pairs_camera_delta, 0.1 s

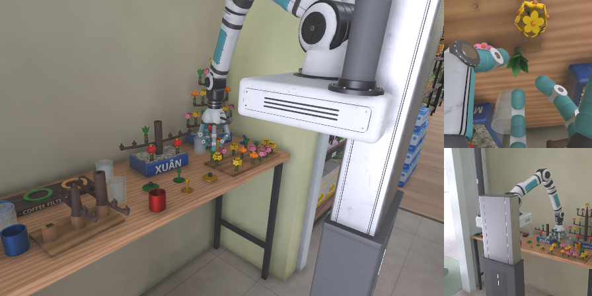R -37 -23 1231, -5 94 34, -96 -14 24, 43, tips 0 -30 147, 113 -37 129, 18 24 146, -17 24 146, -113 -37 129. Base. Camera 500, 5 -94 -34

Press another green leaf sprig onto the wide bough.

position x=-2 y=+8 z=+3 grip=+1 thumb thumb_x=+0 thumb_y=+0 thumb_z=+0 index index_x=+1 index_y=+0 index_z=-1 middle middle_x=+0 middle_y=+0 middle_z=+0 ring ring_x=+0 ring_y=+0 ring_z=+0 little little_x=+0 little_y=+0 little_z=+0 | base forward=+0 left=+0 turn_left=+0.0
